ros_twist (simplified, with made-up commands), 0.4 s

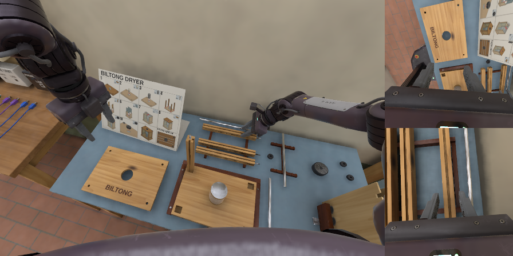R 587 -287 55, 16 47 -87, 95 -33 0, 39. L 415 219 373, -1 0 -100, 82 -57 -1, 59. Base. Head -4 54. Camera 130 -5 743, 58 -4 -81, -7 -100 0

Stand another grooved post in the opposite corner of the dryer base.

right_twist: {linear: {x: 0.011, y: 0.032, z: -0.061}, angular: {x: 0.00, y: 0.00, z: 0.00}}
right_gripper: {position: 0.039}
left_twist: {linear: {x: -0.001, y: 0.000, z: 0.000}, angular: {x: 0.00, y: 0.00, z: 0.00}}
left_gripper: {position: 0.059}
cmd_vel: {linear: {x: 0.000, y: 0.000}, angular: {z: 0.000}}
head: {pan: 0.00, tilt: 0.00}
